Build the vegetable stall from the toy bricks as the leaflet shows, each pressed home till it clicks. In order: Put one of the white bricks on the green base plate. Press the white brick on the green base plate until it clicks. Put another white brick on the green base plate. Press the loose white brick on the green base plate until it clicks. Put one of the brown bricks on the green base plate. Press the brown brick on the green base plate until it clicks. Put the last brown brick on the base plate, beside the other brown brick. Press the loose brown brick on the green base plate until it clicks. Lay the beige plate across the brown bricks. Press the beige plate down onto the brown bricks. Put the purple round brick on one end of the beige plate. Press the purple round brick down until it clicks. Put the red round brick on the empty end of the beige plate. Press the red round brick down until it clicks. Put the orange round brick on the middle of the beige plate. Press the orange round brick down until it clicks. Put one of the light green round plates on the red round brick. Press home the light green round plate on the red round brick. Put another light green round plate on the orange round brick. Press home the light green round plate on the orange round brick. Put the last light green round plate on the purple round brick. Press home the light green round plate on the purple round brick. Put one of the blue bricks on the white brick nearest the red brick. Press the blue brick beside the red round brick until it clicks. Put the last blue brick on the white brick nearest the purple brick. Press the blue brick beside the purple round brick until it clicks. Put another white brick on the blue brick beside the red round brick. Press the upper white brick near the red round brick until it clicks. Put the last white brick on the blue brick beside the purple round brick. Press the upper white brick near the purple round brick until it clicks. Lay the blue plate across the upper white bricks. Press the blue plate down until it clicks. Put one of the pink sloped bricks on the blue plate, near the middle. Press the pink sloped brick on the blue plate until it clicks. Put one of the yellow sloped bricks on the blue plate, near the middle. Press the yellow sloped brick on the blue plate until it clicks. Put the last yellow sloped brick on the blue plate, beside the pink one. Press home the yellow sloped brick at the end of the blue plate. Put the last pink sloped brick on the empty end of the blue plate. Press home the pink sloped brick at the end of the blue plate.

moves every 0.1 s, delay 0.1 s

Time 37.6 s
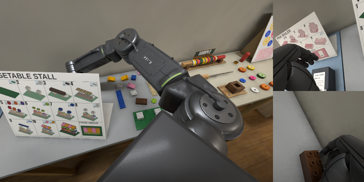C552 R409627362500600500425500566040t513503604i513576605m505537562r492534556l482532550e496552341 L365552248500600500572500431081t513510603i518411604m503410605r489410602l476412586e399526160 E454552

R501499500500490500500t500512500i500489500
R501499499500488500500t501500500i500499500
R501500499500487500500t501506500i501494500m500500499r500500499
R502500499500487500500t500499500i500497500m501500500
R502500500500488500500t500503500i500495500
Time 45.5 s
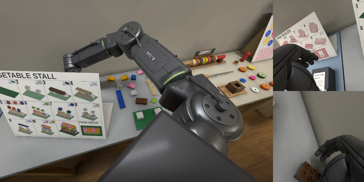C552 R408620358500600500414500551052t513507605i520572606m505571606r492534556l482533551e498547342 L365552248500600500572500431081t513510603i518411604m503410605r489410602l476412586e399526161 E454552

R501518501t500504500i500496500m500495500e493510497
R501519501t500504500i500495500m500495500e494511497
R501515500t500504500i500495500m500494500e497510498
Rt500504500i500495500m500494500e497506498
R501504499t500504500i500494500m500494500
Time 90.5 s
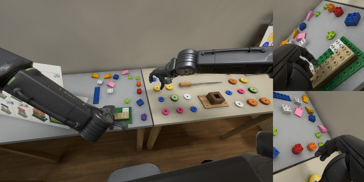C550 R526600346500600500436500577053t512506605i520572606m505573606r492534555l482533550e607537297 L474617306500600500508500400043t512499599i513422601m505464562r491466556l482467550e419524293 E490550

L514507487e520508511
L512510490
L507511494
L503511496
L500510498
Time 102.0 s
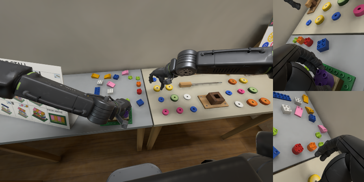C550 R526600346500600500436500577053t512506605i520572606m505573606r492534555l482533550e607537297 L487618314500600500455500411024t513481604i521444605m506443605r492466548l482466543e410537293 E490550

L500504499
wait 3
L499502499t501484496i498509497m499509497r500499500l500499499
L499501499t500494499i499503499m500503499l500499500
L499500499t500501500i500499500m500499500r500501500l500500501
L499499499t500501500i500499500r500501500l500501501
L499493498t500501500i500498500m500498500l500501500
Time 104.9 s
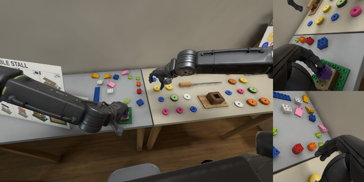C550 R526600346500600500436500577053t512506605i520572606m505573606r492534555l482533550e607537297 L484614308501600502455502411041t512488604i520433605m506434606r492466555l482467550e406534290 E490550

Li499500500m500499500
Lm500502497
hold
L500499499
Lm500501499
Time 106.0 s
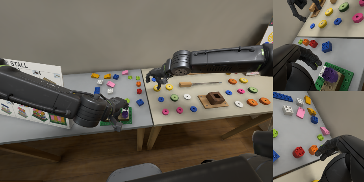C550 R521603349500600500433500574056t512505605i520574606m505574606r492534555l482533550e602537302 L484605308500600500455501411053t512493604i520428605m506428605r492466555l482467550e406526286 E490550

R454535523501490500500 L480435507500504500500
R466534516501493500500 L469438511500505500500
R479530509501495501500 L458444515500507500500
R490521504 L447458518500509500500
L439472518500511500500
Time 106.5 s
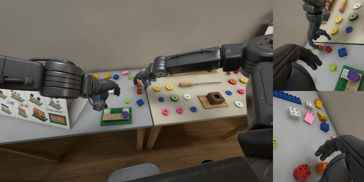C550 R506617357500600499425501566056t512505605i520574606m505574606r492534555l482533550e585543314 L473581312500600500450500413054t512494604i520427605m506427605r492466555l482467550e393513263 E490550

L432485516500513500500
L428494512500515500500
R500500499 L426499505500516500500
L426501497500516500500e473541457
L433505490500516501500e478539459
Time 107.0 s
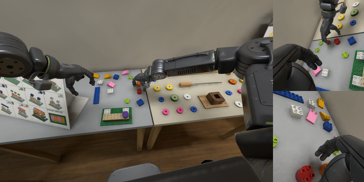C550 R505619357500600500424500565056t512505605i520574606m505574606r492534555l482533550e585544314 L446575318501600500435500424054t512494604i520427605m506427605r492466555l482467550e377529246 E490550

L442509485500515501500e484533463
L458513485500511501500
L472516488500508501500
L486513492
hold
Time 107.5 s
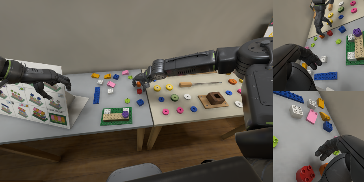C550 R505619357500600500424500565056t512505605i520574606m505574606r492534555l482533550e585544315 L427579314501600500424501435054t512494604i520427605m506427605r492466555l482467550e373539235 E490550

hold
hold
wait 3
R501500499
R502500500 L502499499
hold
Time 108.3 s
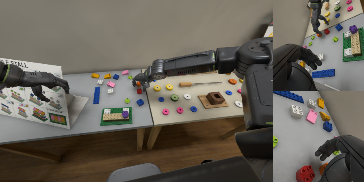C550 R505619357500600500424500565056t512505605i520574606m505574606r492534555l482533550e585544315 L426581313500600500423500436054t512494604i520427605m506427605r492466555l482467550e373540234 E490550

hold
hold
hold
R501506499t500504500i500497500m500495500
R501513498
R501519498500501500500m500495500
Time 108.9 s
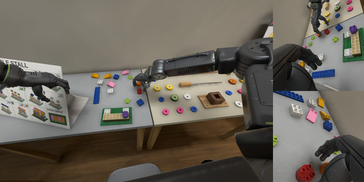C550 R506621358500600500424500565050t512508605i520572606m505570606r492534555l482533550e585545315 L426581313500600500423500436054t512494604i520427605m506427605r492466555l482467550e373540234 E490550

R501520499t500503500i500497500m500495500
R500515499t500504500i500497500m500495500
R500509499i500497500m500494500
R500504499t500504500i500496500m500494500
Rt500504500i500495500m500494500
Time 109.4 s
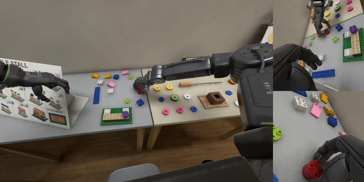C550 R505626357500600500425500566041t512512605i520568606m505563606r492534555l482533550e585548315 L426581313500600500423500436054t512494604i520427605m506427605r492466555l482467550e373540234 E490550

Rt500504500i500494500m500494500
Rt500505500i500494500m500494500
Rt500505500i500493500m500494500
Rt500500499i500493500m500499500
Ri500493499
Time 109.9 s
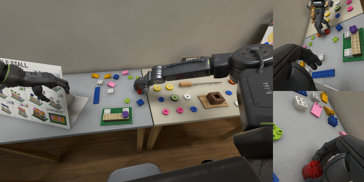C550 R505627357500600500425500566028t513516605i520558606m505556606r492534555l482533550e585549315 L426581313500600500423500436054t512494604i520427605m506427605r492466555l482467550e373540234 E490550

Ri500493500
R501498499t501507499i500497499m500496498
R501487499t501516497i499495498m500492497r500500498l500500498
R500474498i499495498e501483498
R496458494t501516497i499493498m499493498r500500497e502473496
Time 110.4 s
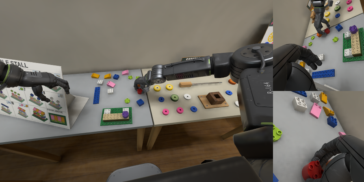C550 R505624357500600500425500566026t512517604i520555605m506555605r492534554l482533548e585547315 L426581313500600500423500436054t512494604i520427605m506427605r492466555l482467550e373540234 E490550

R490448488500501500500t502517497i499492498m499492497l501500498
R479447476500503500500r500500498
R467453464500505500500t502518496i498491497m500491496r500500498l501500498
R457468452500507500500t502520495i498489497m500490496r500500498l500500498
R450482446500508500500t502522494m500489496r500500498e461489513
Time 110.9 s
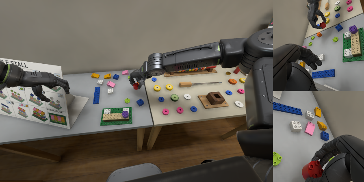C550 R498607350500600500427500568025t513517604i520555605m505555605r492534551l483533546e584538314 L426581313500600500423500436054t512494604i520427605m506427605r492466555l482467550e372540234 E490550

R447492442500509500500t502523494r500500498l500500498e452492515
R446497441500509500500r500500498
R446500440500509500500i498488496r500501498l500501499
R446501441500508501500
R451506445500508501500e432505507
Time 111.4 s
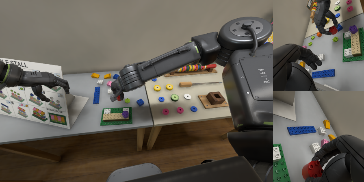C550 R475604326501600500437501577025t513518605i520555606m505555605r492534548l482534544e561535320 L426580313500600500423500436054t512494604i520427605m506427605r492466555l482467550e373540234 E490550

R457512452500507501500
R470518466r499501499l500501499
R483521479
R493516490
hold
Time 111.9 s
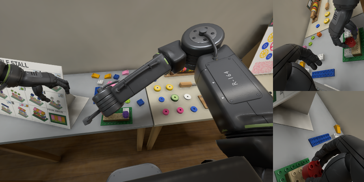C550 R464610313500600500442500581025t513518605i520555605m505555605r491535547l482535543e544539321 L426581313500600500423500436054t512494604i520427605m506427605r492466555l482467550e373540235 E490550

hold
R501501499500501500500
R501500499
hold
hold
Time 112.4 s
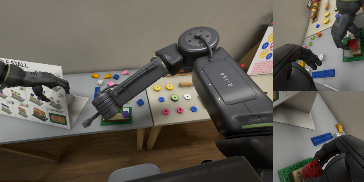C550 R463611312500600500442500582025t513518605i520555605m505555605r491535547l482535543e543541321 L426581313500600500423500436054t512494604i520427605m506427605r492466555l482467550e373540235 E490550

R501505500
R501510501500501500500t501523493i499489496r500501499
R501515501
R501515500
R501512499
R501508499e497504500
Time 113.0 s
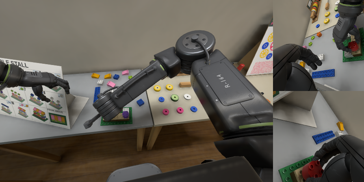C550 R463616313500600500443500582024t512518604i520555605m505555605r491536547l482535543e542544322 L426581313500600500423500436054t512494604i520427605m506427605r492466555l482467550e373540235 E490550

R501505500e496501499
R501504500
R501504499
R501504499
hold
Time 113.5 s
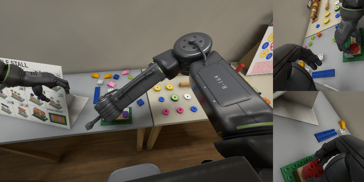C550 R463618313500600500443500582024t512518604i521555605m505555605r491536547l482535543e541544322 L426581313500600500423500436054t512494604i520427605m506427605r492466555l482467550e373540235 E490550

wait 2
Rt501511498i499494499m500494498
R501501499t500501500i500500501m500500501
R501500499t500499500i500501500m500501500
R501499499t500499500i500502500m500502500
R501492499t500498499i500502499m500502499
R502485498t500498500i500503500m500503500
R504480496t500493500i500509500m500510500r500499503l500499503
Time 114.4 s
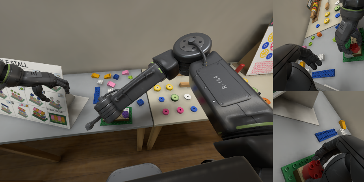C550 R463617313500600500443500582030t512515604i521558605m505557605r491536547l482535543e541543322 L426581313500600500423500436054t512494604i520427605m506427605r492466555l482467550e373540234 E490550

R506479492t500496500m500509500
R510485486t500498500i499506500r500498506l500499505
R512492482r500500504l500499503
R511501484t501501500r500500502l500500502
R508507488r500500502l500500501e498503500
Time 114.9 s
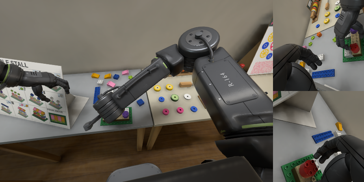C550 R466611309500600500443500582043t512511604i520566605m505567605r492534552l482533548e543541322 L426581313500600500423500436054t512494604i520427605m506427605r492466555l482467550e373540235 E490550

R504510494l501500501e496505500
R502512497e495506500
R501512498r500500502l500500501
R502513499l500500501
R502515499
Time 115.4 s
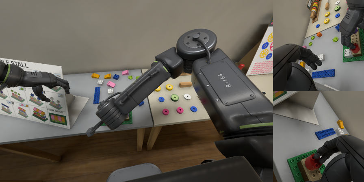C550 R467615307500600501443499582042t513512604i520566605m505566604r492534555l482533549e542543322 L426581313500600500423500436054t512494604i520427605m506427605r492466555l482467550e373540235 E490550

R502517499
Rm500501503
Rm500502504 L501500501
R503507498i501501500m500502505
R503499498m500503506
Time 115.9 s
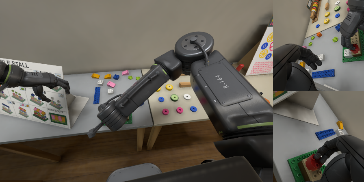C550 R466616308499600503443497582042t513512604i519566605m505565602r492534555l482533550e542544323 L426581314500600500423500436054t512494604i520427605m506427605r492466555l482467550e373540236 E490550

R503491498m500503506e503490499
R502485499m500503505e501481497
R502486499m500503503e500483497
Rm500501500e500488498
Rm500498498
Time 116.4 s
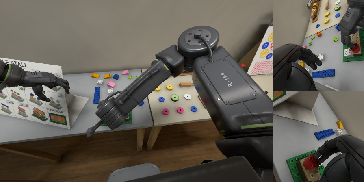C550 R467612307500600500443500582044t513512604i520567605m506569608r492534555l482533550e543538321 L426581313500600500423500436054t512494604i520427605m506427605r492466555l482467550e373540235 E490550

Rm500498497
hold
hold
R503490504500501500500t500497500i500503500m500503500
R507482511500503500500t500493500i500507500m500507500
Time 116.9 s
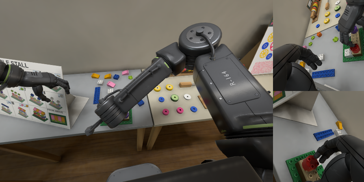C550 R467611307500600500443500582043t513512604i520567605m506567605r492534555l482533550e543538321 L426581313500600500423500436054t512494604i520427605m506427605r492466555l482467550e373540235 E490550

R515479525500506501500e524483498
R523482538500509501500e529475495
R531489551500512500500e535477495
R535493559500514500500e537485495
R537496563500515500500e541501498
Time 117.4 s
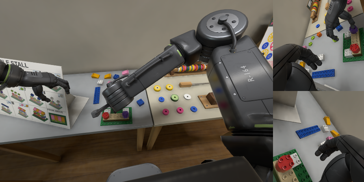C550 R476605322500600499453500588056t513505604i520574605m506573605r492534555l482533550e554530320 L426581313500600500423500436054t512494604i520427605m506427605r492466555l482467550e373540235 E490550

R538498565501515500500e538506498
R539499565501515500500
R539500566501515500500
R539500566501516500500
R539501565501516500500
